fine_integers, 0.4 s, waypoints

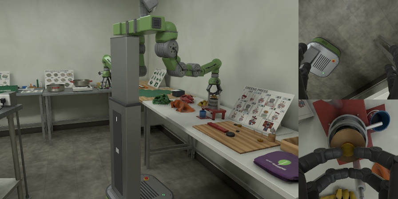R 653 -98 180, 0 0 -100, -86 51 0, 15, tips 19 -15 131, 18 15 131, -18 6 131, -18 -6 131. L 5 618 200, 0 0 -100, 81 59 0, 126, tips 18 74 147, 18 -74 147, -18 -74 147, -18 74 147. Base. Camera -751 -1316 530, 52 82 -22, 85 -53 1
65273,-9795,17983,15470,-27326,-31,1463,1852,-1525,13137,1842,1538,13126,-1842,566,13075,-1842,-559,13099,501,61848,20038,-14172,-28026,15,12610,1842,7400,14658,1842,-7406,14654,-1842,-7406,14655,-1842,7408,14654,0,0,0

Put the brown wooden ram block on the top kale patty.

65251,-9915,17698,15582,-27247,-26,53,1850,-888,12792,1842,612,12589,-1842,-402,12546,-1842,380,12535,512,61808,20059,-14172,-28023,13,12610,1842,7400,14657,1842,-7406,14654,-1842,-7406,14655,-1842,7408,14654,-3,22,1
